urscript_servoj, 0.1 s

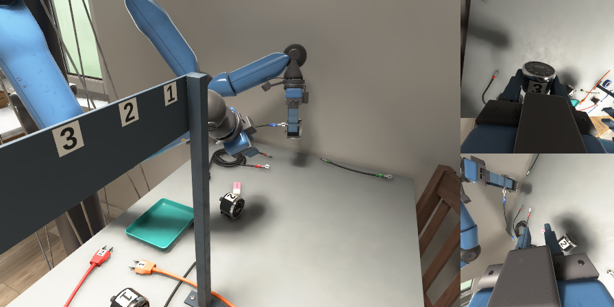R joints -7 13 108 46 -96 -7, 529 -3 219, 19 74 -64, 55 -62 -56, 30. L joints 14 28 89 20 -112 5, 596 271 168, 13 -30 -94, 16 -94 32, 56. Torso joints 710. Base. Camera 702 -648 558, -29 83 -48, 94 34 2
servoj([-0.1158, 0.2296, 1.8899, 0.8007, -1.6706, -0.1134]) # right
rq_move(173) # right
servoj([0.2455, 0.4812, 1.5554, 0.3549, -1.9547, 0.0798]) # left
rq_move(102) # left
set_torso([0.710])
set_base([0.000, 0.000, 0.0000])

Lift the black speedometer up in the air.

servoj([-0.0709, 0.2778, 1.8009, 1.0135, -1.7106, 0.0091]) # right
servoj([0.2617, 0.4133, 1.6744, 0.6152, -1.9221, 0.2707]) # left
rq_move(128) # left
set_base([0.000, 0.000, -0.0001])
